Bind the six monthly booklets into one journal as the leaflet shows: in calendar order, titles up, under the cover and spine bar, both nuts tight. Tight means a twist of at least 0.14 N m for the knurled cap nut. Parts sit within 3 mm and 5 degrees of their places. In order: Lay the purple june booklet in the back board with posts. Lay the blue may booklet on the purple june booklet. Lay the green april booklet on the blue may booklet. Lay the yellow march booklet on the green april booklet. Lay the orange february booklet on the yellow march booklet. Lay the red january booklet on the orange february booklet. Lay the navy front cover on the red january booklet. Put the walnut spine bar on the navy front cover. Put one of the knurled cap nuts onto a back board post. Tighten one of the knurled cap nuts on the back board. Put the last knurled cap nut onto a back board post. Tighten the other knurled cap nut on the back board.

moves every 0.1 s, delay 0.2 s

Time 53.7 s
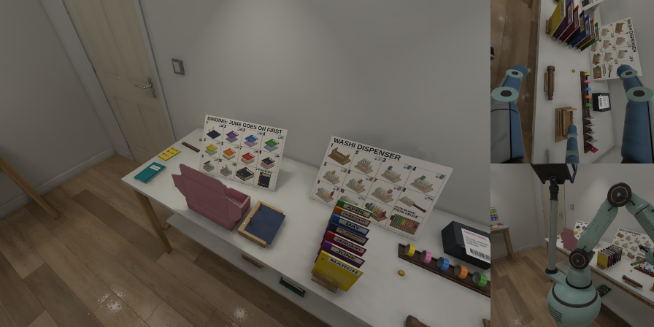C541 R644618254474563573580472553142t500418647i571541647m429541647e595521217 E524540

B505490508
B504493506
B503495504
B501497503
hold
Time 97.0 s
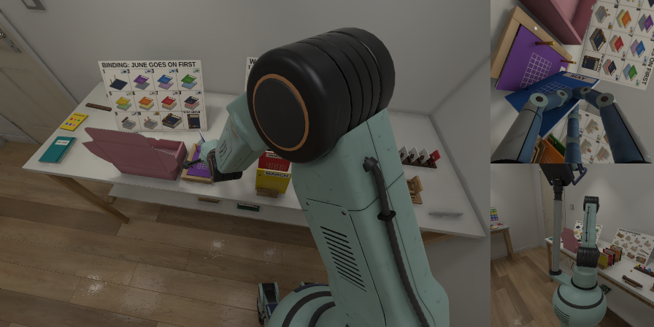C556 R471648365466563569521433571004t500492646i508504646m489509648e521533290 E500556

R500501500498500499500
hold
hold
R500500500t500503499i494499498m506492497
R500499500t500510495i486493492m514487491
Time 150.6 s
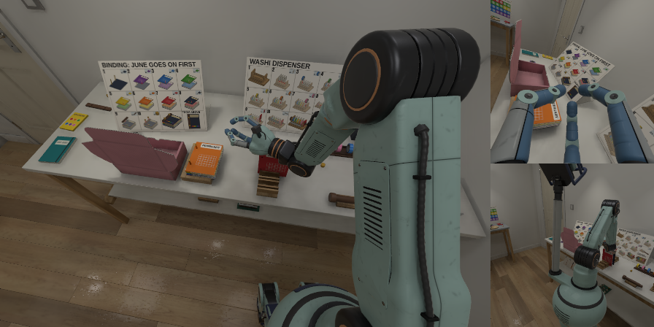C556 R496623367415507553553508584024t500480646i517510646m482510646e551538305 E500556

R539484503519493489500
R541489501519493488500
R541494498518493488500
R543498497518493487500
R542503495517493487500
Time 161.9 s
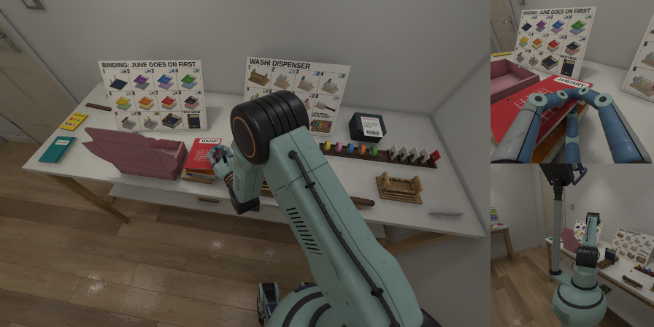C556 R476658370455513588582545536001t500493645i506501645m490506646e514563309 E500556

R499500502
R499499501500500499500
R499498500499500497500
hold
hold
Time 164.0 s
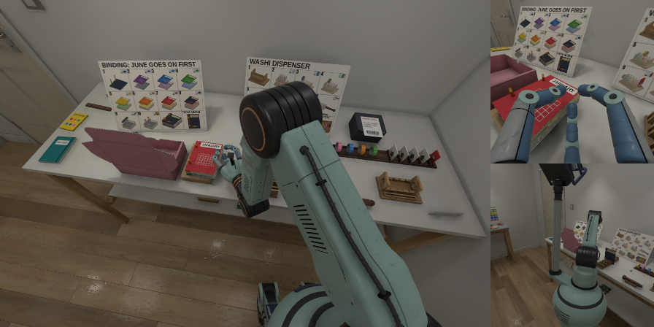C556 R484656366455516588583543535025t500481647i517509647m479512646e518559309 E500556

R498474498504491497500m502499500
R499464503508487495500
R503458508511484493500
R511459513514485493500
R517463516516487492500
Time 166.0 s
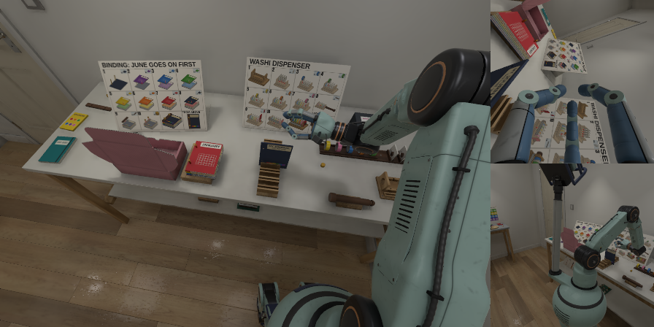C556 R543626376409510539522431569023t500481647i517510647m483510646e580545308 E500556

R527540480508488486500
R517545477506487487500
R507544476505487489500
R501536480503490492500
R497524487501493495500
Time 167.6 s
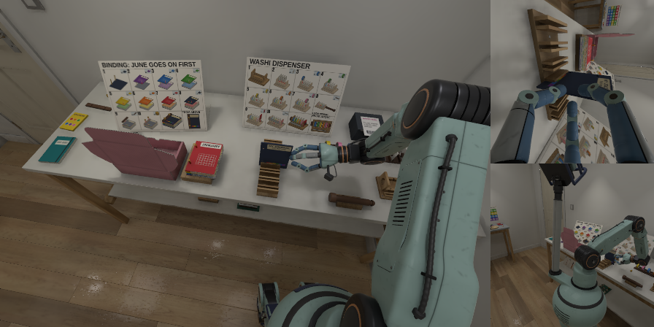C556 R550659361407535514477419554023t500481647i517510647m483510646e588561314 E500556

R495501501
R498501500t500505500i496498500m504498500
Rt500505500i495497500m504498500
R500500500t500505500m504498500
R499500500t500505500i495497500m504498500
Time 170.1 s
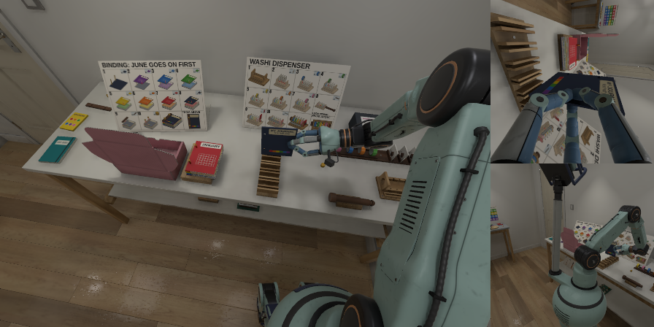C556 R545638361408536514477419554000t500494645i505503646m490505646e582545307 E500556

R494500501495502502500
R487500504490504502500
R479502507485504503500
R473503508480504504500
R471504508479504504500
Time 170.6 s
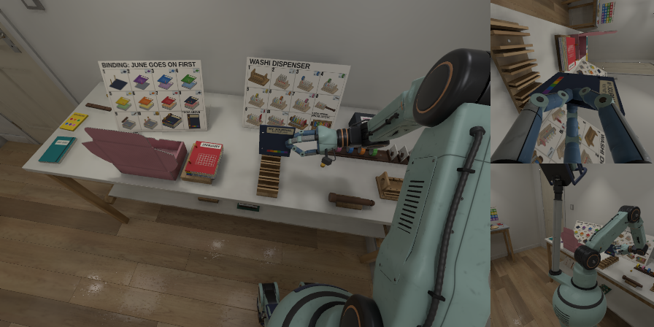C556 R542638362407535514480423561000t500494645i505503646m490505646e581545307 E500556

R469504508478503504500
R469505507478502503500
R468506506478502503500
R468507505478502503500
R468508505478502502500
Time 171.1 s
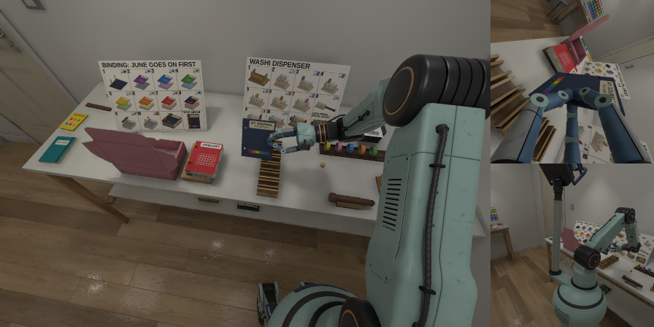C556 R526641366406533505488453587000t500494645i505503646m490505646e573550313 E500556

R467508504478501501500
R467508503479501501500
R468508502478501501500
R469509501478501500500
R469510500478502499500
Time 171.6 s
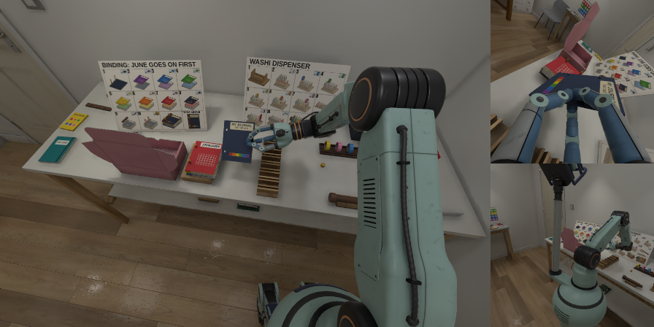C556 R508645368405531494492492599000t500494645i505503646m490505646e563557318 E500556

R469510500478503499500
R471511500478503499500
R475512500479503498500
R481510501483503498500
R488507501488503499500
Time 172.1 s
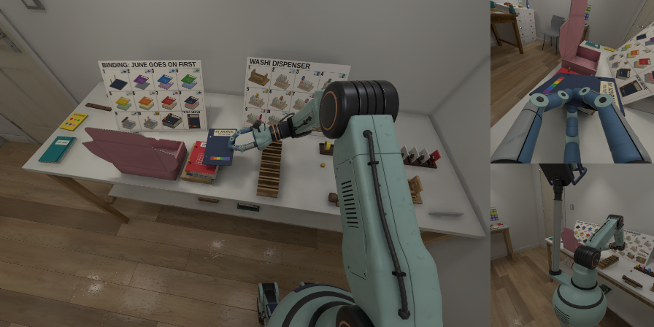C556 R491650368405528485496534594000t500494645i505503646m490505646e553566322 E500556

R495503500494502500500
hold
hold
hold
hold
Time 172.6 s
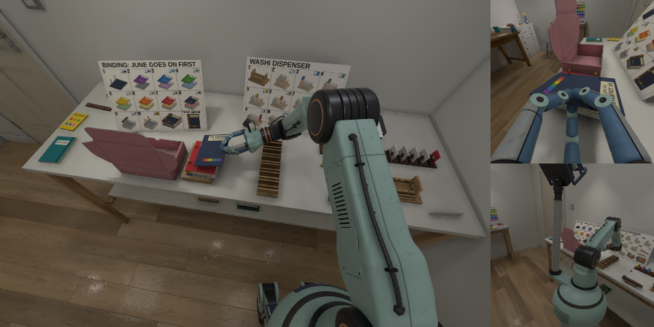C556 R485653368405527483500552586000t500494645i505503646m490505646e550570323 E500556

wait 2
R493502500499500504500
R486503499497500507500
R484504498497499507500
R487504498499499506500
R489505498500500505500
R491506499500500504500
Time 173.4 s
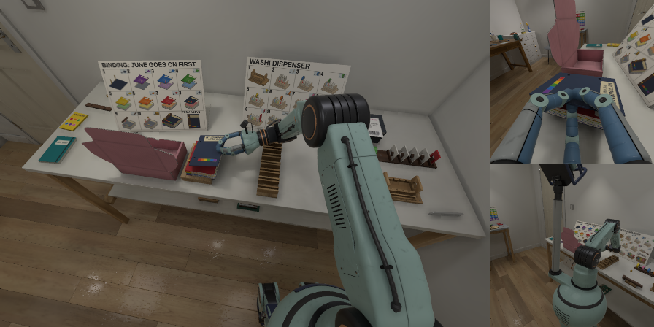C556 R480654368404519482495554584000t500494645i505503646m490505646e548575324 E500556

R494507499
R498507500
R500506500500501498500
R501504500499501496500
R500502499499500497500
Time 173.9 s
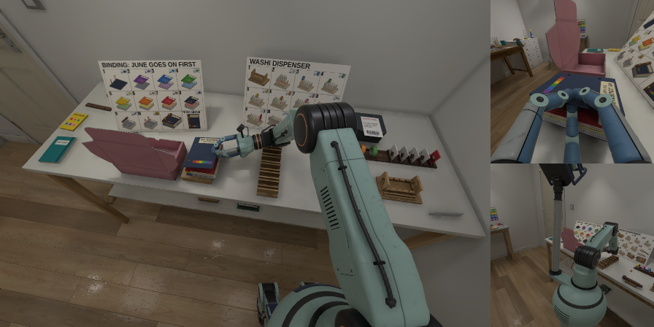C556 R476657367403514482492554584000t500494645i505503646m490505646e545580325 E500556

R499502499
R498502500500500499500
R498502501
R499500501500500498500
R499499500499500496500
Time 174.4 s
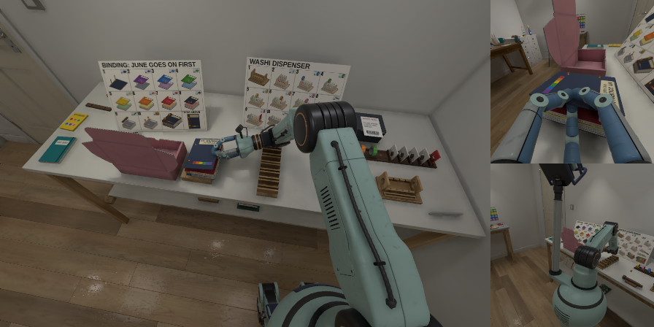C556 R476659367403518482495555583000t500494645i506503646m491505646e545579325 E500556

Rm528484478
R500499500500500499500
hold
hold
Rt500516490i480488484m522487485
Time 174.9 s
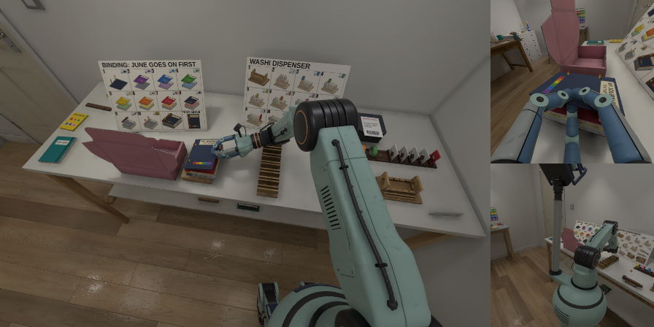C556 R476659367404522482497556583000t500494645i505503646m490505646e545577325 E500556

R501499500t500506497i493496496m508495496
Rt500499500i501500500m499500500
R501499500t500497500i503502500m498501500
R501498500t500495499i504502499m496502499
R502498500t500493500i506504500m495503499
R509500501t500493501i506504501m495504499
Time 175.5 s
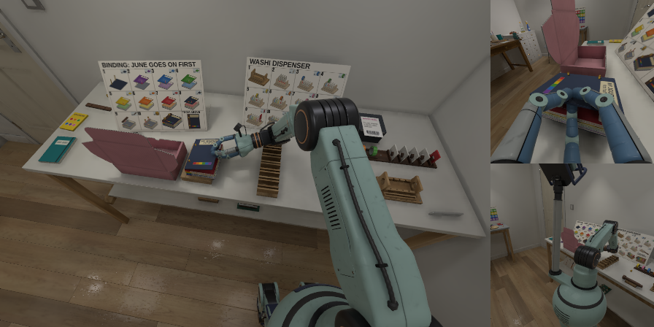C556 R476658367404522482497556583004t500492646i507504646m488506647e545577324 E500556

R517500502t500492501i507504501m495503500
R521498502m497502500
R521495501i504502500
R516493501t500498500m501500500
R510491500i501501500m502499500
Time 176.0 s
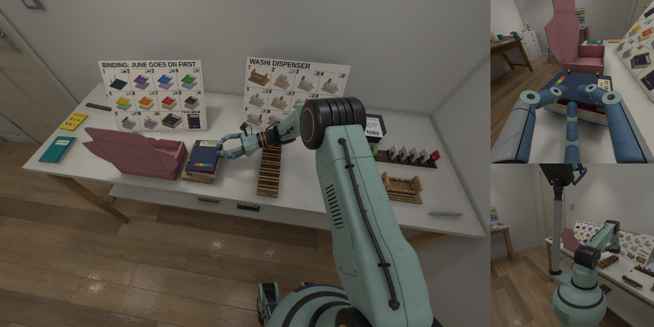C556 R482657368404522482497556583022t500482646i515509646m481511646e548576325 E500556

R505486499
R501478499
R500468498
R500459496
R500454496
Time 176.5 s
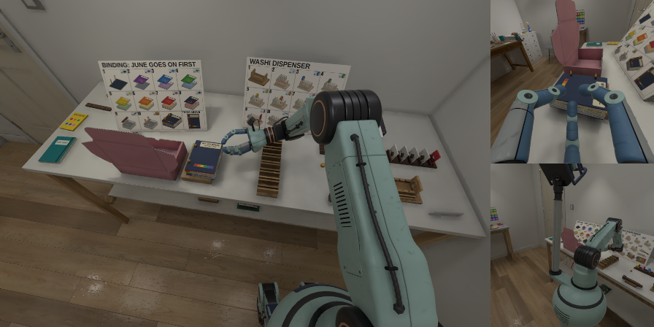C556 R487650368404522482497556583024t500480646i517510647m483510646e552570323 E500556

R500454496
R500454494
R500457490
R500458483
R500462478
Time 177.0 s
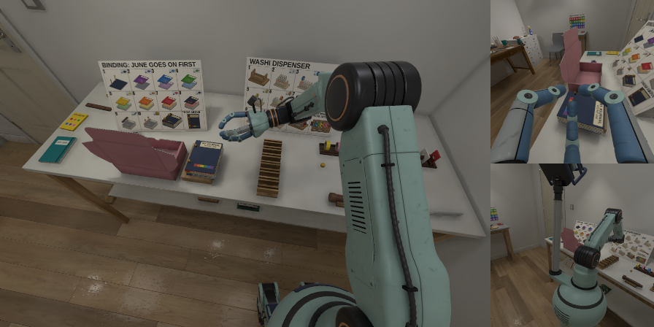C556 R488626366404522482498556583024t500480646i517510647m483510646e552551315 E500556

R500470481
R500479486
R500490493
R500497498
hold
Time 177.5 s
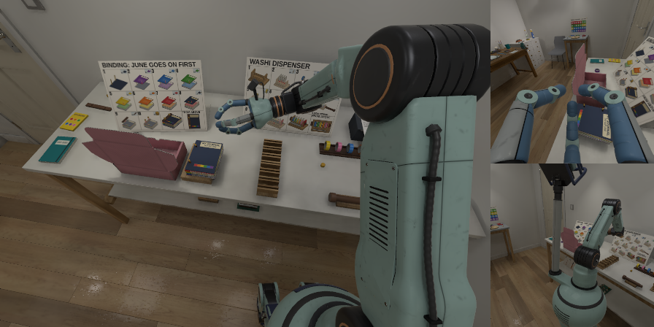C556 R488608356404522483498555583024t500480646i517510647m483510646e553535303 E500556

hold
R500500500t500497501i503502501m497502501
Rt500482505i516509505m484509505
Rt500460506i535520505m465520505
Rt500448501i546526500m454526500
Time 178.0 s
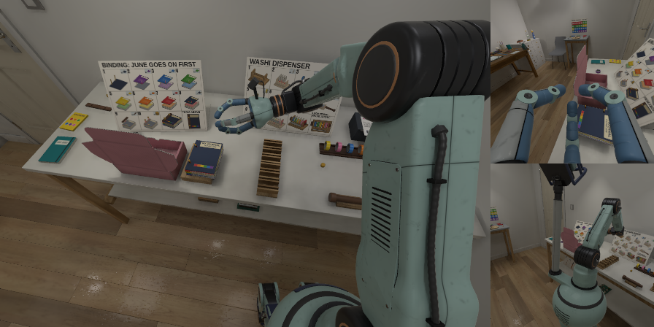C556 R488607356404522482497556583026t500479647i518511647m482511647e553535303 E500556

Rt500456496i540523496m460523496
Rt500474494
Rt500488496i511507496
hold
Rm498501499
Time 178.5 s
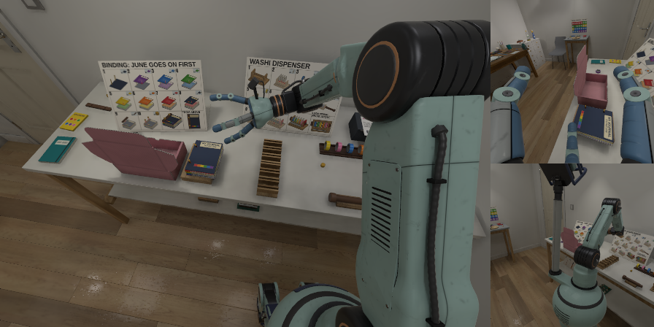C556 R488607356404522482497556583142t500420648i569540648m432539648e553535303 E500556

Rt500500499
Rt500501500i501500500 B500501500
B500502500
B500503500
B501504500
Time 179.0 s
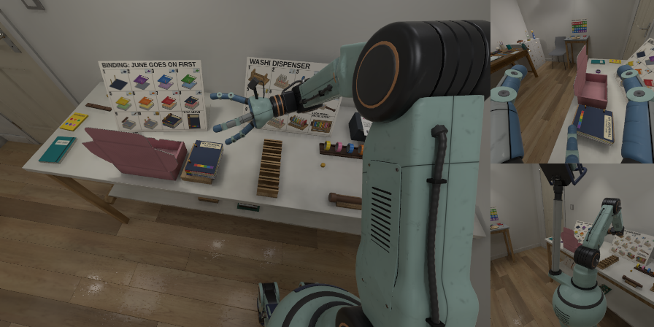C556 R488607356404522482497556583142t500418646i571541647m429541647e553535303 E500556

B501506500
B502508500
B502509500
B502510499
B503512499
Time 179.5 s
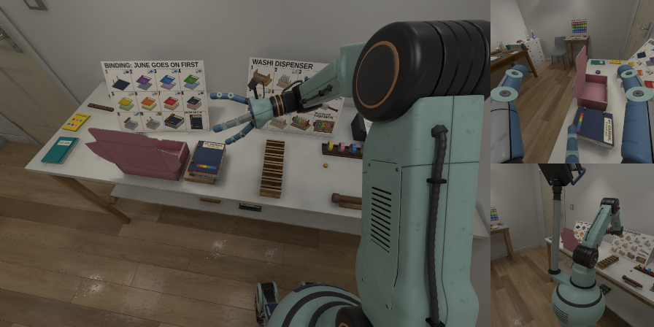C556 R488607356404522482497556583142t500418647i571541647m429541647e553535303 E500556

B504514499
B504515500
B503516499
B504518499
B504519499
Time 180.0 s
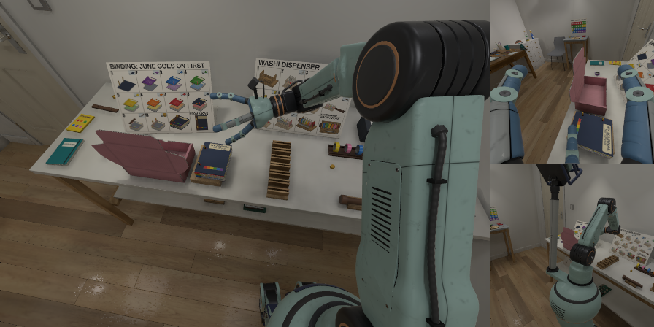C557 R488607356404522482497556583142t500418647i571541647m429541647e554535302 E500556

B505520499
B505521499
B505523499
B505524499
B506525499
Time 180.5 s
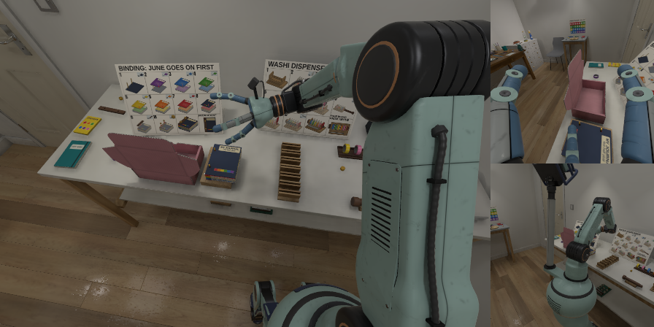C556 R488607356404522482497556583142t500418647i571541647m429541647e554535302 E500556

B507526498
B507528498
B506529499
B506530499
B507531498
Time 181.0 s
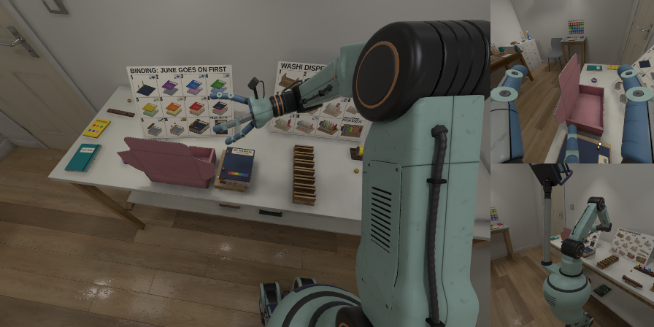C557 R488607356404522482497556583142t500418647i571541647m429541647e554535302 E500556

B508532498
B508532499
B508533499
B508534498
B508536498
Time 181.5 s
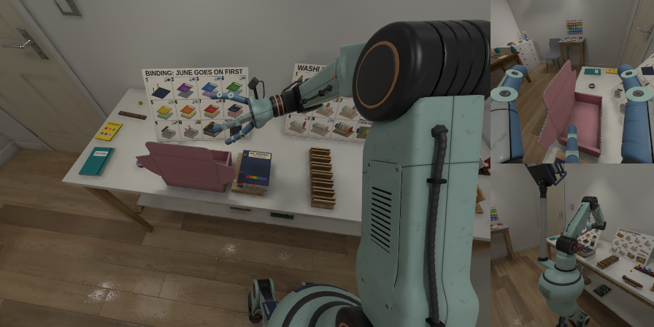C557 R488607356404522482497556583142t500418647i571541647m429541647e555535302 E500556

B508536498
B508536498
B509538498
B509538498
B509539498
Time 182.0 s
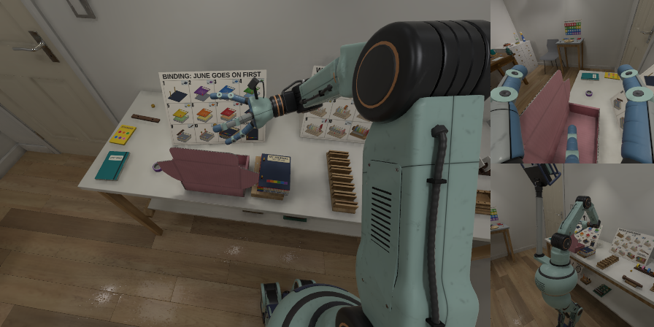C556 R487607356404522482497556583142t500418647i571541647m429541647e555535302 E500556

B509539498
B509540498
B509540498
B510540498
B510539498
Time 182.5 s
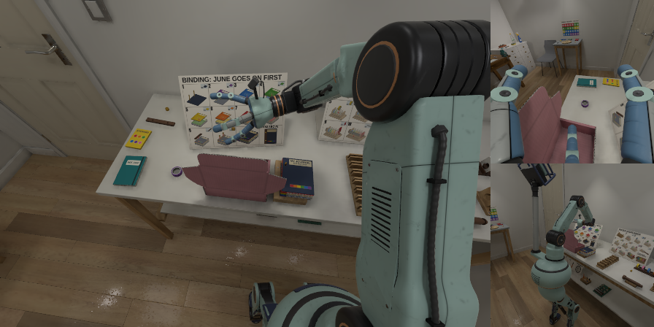C556 R487607356404522482497556583142t500418647i571541647m429541647e555535302 E500556

B509541498
B509541498
B509541498
B510541498
B510540498
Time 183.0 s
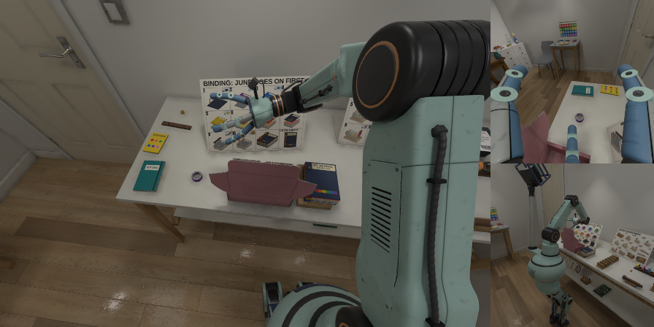C556 R488607356404522482497556583142t500418647i571541647m429541647e555535302 E500556

B510540498
B509540498
B509540498
B509541498
B509539498
